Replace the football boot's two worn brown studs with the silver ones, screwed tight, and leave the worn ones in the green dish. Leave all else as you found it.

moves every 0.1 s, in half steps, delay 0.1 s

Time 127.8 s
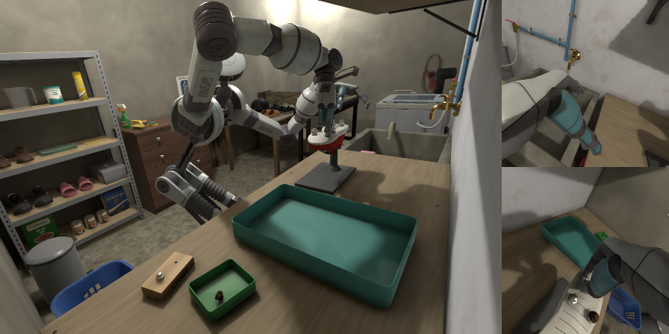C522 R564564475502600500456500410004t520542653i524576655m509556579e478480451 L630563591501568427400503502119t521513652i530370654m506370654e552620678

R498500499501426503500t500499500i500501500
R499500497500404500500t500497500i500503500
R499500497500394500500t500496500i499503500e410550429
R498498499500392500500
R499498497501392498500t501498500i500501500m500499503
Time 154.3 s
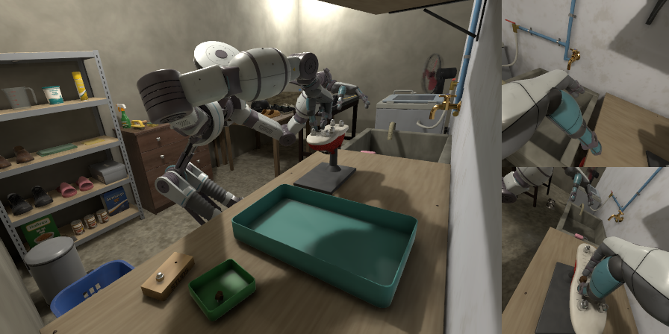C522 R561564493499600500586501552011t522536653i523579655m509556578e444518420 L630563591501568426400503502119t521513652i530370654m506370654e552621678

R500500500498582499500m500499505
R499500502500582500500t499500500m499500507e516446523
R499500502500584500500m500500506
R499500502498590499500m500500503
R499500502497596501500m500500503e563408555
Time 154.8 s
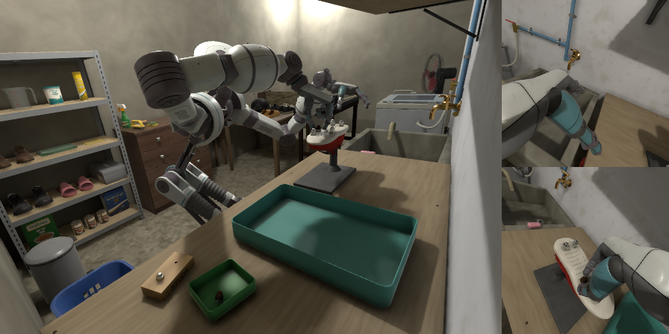C522 R561564493500600502598501482011t521536653i523580655m509554587e445506424 L630563591501568427400503502119t521513652i530370654m506370654e552621678

R499500502497600501500m500500503
R501502503499606502500
R502502501499612502500m500500503e599410593
R500502500498616503500m500500503
R499502502498616503500
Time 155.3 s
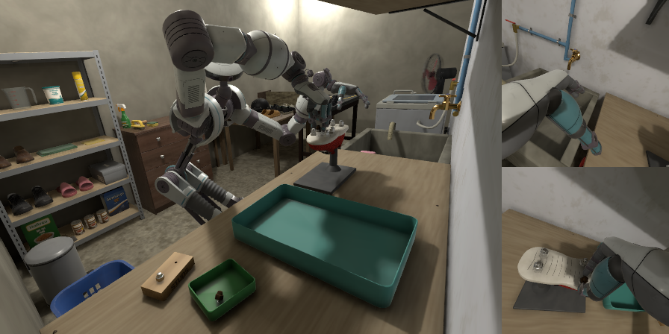C522 R560564493501600502537501407011t521536653i523580655m509554591e468480446 L630563591501568427400503502119t521513652i530370654m506370654e552620678

R501500503498614503500t500501500i500498500e591456586
R501500503498588503500t500505500i501494500
R499502502498550503500i501494500e541496529
R498500499499520502500t500505500i500497500
Rt500501500i500496499
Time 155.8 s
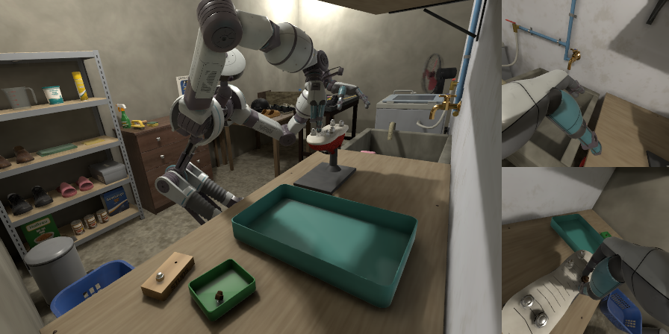C522 R560564493501600500466500406005t521540653i524576656m509554593e481475458 L630564591501568427400503502119t521513652i530370654m506370654e552621678

Rt501503499i501494498m500500498
R499500502499500502500t501507497i502491497m500499496
Rt501508497
Ri501491498m500500496
Rm500500496
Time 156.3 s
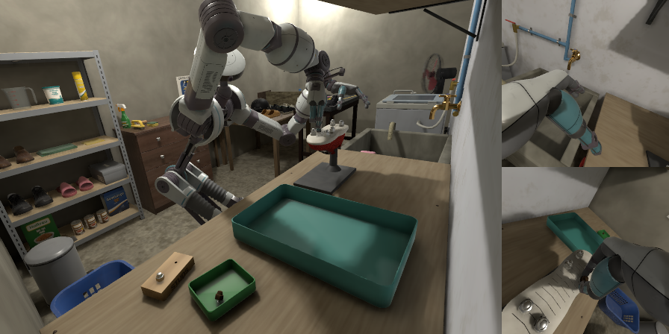C522 R560564493500600500465500406002t522541653i524574655m509553590e482475458 L630563591501568427400503502119t521513652i530370654m506370654e552620678

R500500500500482500500m500500496
R500500500500460500500m500500496
R500498500500430500500m500500496e455520455
R501498498500404500500
R501500498501388498500m500500496
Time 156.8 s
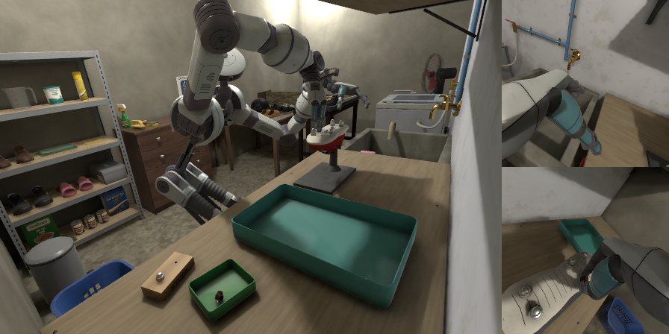C522 R560564493500600500491500400002t522541652i524574655m509554584e477476454 L630563591501568426400503502119t521513652i530370654m506370654e552621678

R499498497501384498500
R499498497501388498500e402586403
R501498498501392498500m500502499
R501498498502398497500
R501498498502404497500
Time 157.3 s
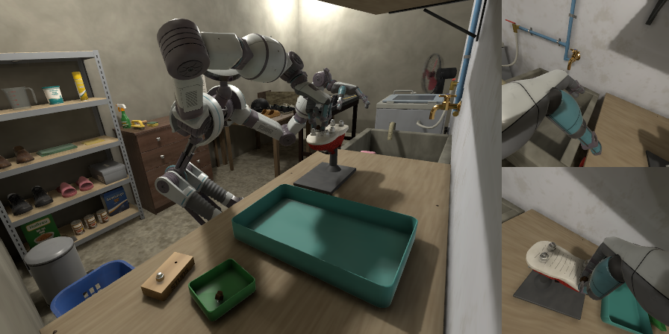C522 R561564493499600499583501445003t522540653i524573655m509555579e451497430 L630563591501568426400503502119t521513652i530370654m506370654e552621678

R501498498503410499500e443590448
R501498498503414499500
R502498497503418499500
R502498497503420499500
R501498498503422499500
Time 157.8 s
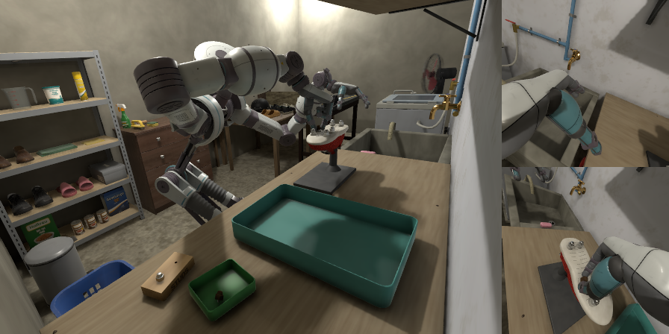C522 R561564493500600499599501513004t523540653i524573655m509556579e443512422 L630563591501568426400503502119t521513652i530370654m506370654e552621678

R503498499502422501500t498508498m500500499e516536489
R504498498502420501500
R504500498502418501500
R503500499502416501500
R503500499501428503500t499504499i501496499
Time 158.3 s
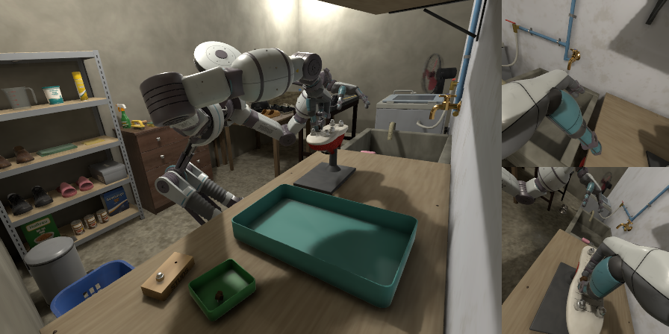C522 R561564493501600499561500579003t523541653i524573655m509556578e450520420 L630563591501568427400503502119t521513652i530370654m506370654e552621678

R503500499502454504500t500500499i500499500
R503500499501488503500t500499500i500501500
R501500498501524503500t500499500
R499498497501554503500t500499500i500501499
R498498499502572501500t500499500i500501500e450496494
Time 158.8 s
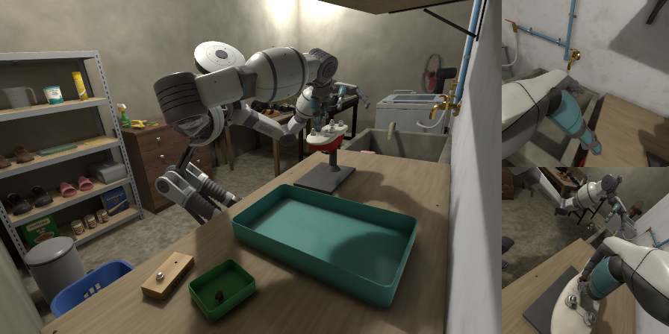C522 R561564493500600500548500588006t523539653i524575655m509556578e451519420 L630563591501568427400503502119t521513652i530370654m506370654e552621678

R498498499501580498500t500497500i499504500
R498500499501580498500t500498500
R499500502501580498500e470480503
R499500502501580498500t499500500i500502500m500499506
R499500502500582500500m500499505
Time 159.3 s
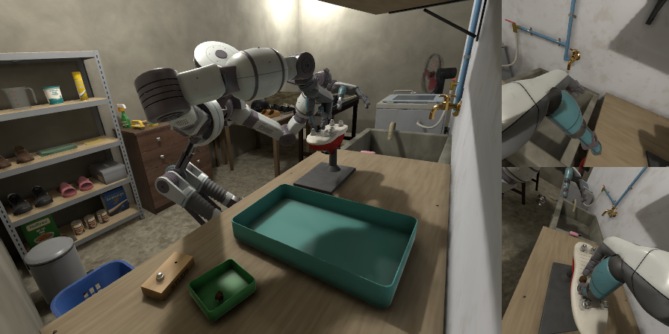C522 R561564493499600501593500536010t523537653i523579655m509555578e442515420 L630563591501568426400503502119t521513652i530370654m506370654e552620678

R500500500500582500500
R499498502498582499500m500498505e525440529
R499500502498588499500m500497505
R499500502498594499500m500498505
R502500501499600502500t500500501m500500503e574402567
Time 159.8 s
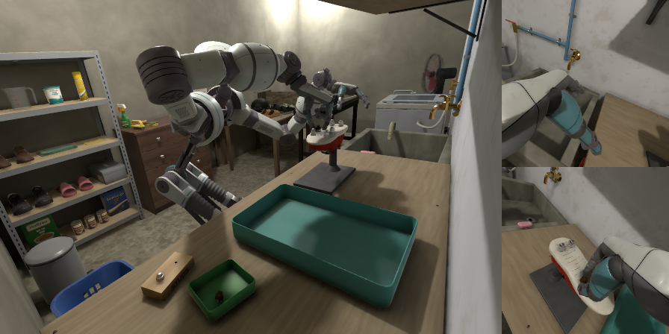C522 R560564493500600501596501471009t522537653i523580655m509552587e446503426 L630563591501568427400503502119t521513652i530370654m506370654e552621678

R499502502499606502500
R501502503499610502500m499501502
R501500503497614501500m499501502e601418596
R501500503498616503500
R499502502498616503500m500501502
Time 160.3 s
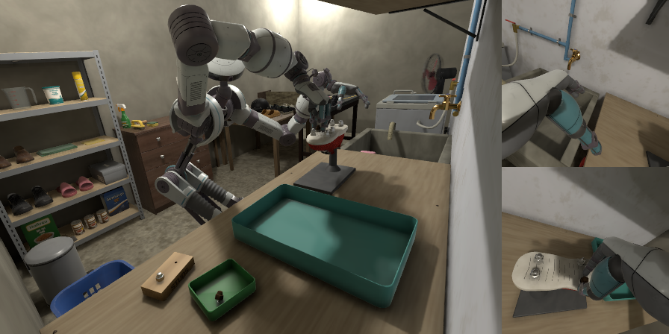C522 R560563493502600502533501406009t522537654i523580655m508553590e466481445 L630563591501568427400503502119t521513652i530370654m506370654e552620678

R500502500498598503500t499504500i500496500m500501502e576472568
R499502502498562503500t500506500i501494500
R498502499498528503500t500506500i501494500m500501501e525504512
R498500499t500503499i500496499
Rt500506498i500494498m500500497
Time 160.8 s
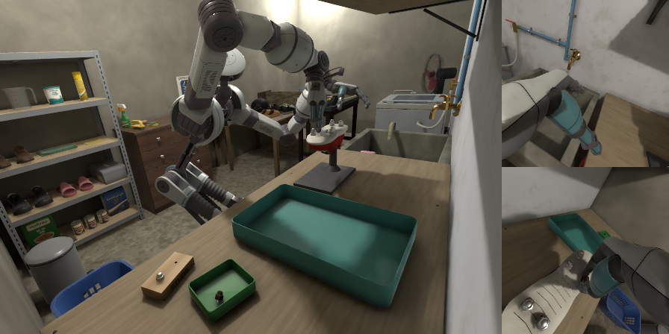C522 R560564493501600500465500406004t522541654i524576656m508554593e482475458 L630563591501568427400503502119t521513652i530370654m506370654e552621678

Rt501509497i501493497m500499496
hold
Rt500509498i501492498m500500496
Rm500500496
Rm500500496
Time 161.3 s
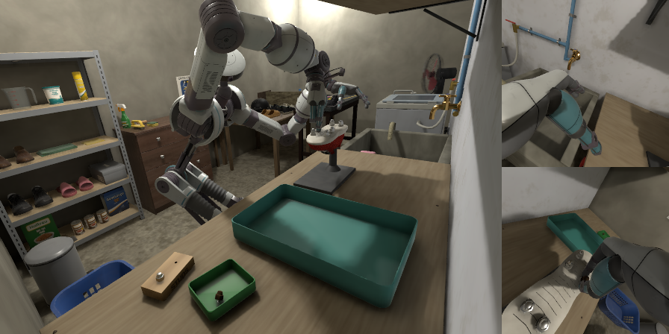C522 R560564493500600499465499406002t522542653i524575655m508554588e482475459 L630563591501568427400503502119t521513652i530370654m506370654e552621678

R500500500500498500500t501508498m500500496
R500500500500480500500
R498500499500456500500m500500496
R498498499501424498500
R499498497501400498500m500501497e425538426
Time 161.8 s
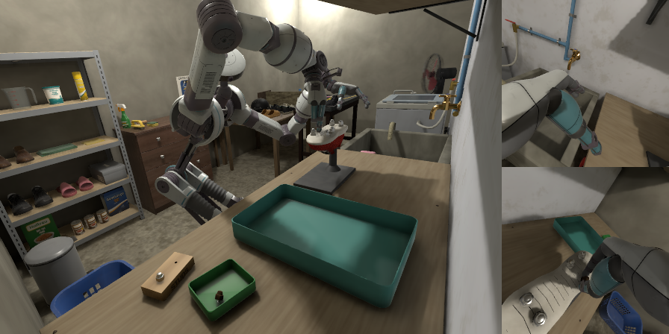C522 R560564493500600499479499402002t522542653i524575655m509554583e479475457 L630563591501568426400503502119t521513652i530370654m506370654e552621678

R499498497500386500500
R499498497500384500500
R499498497501388498500m500501498e402588406
R500498496502392497500
R500498496502400497500
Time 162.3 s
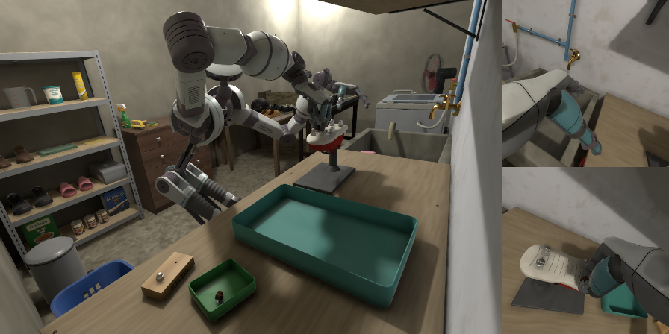C522 R560564493499600500574501433003t522542654i524574655m509556579e454494432 L630563591501568426400503502119t521513652i530370654m506370654e552620678

R502498497501406498500e431594439
R502498497501410498500
R503498495503414499500t498509497
R503498495503420499500
R504498498503422499500
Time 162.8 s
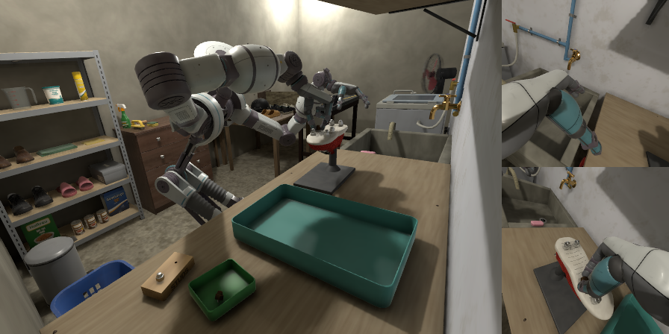C522 R560564493499600499600501508003t523541654i524574655m509556578e442512422 L630563591501568426400503502119t521513652i530370654m506370654e552621678

R504498498503420499500e505546484
R504498498503420499500
R505498496502420501500
R505498499502418501500
R505500499502416501500
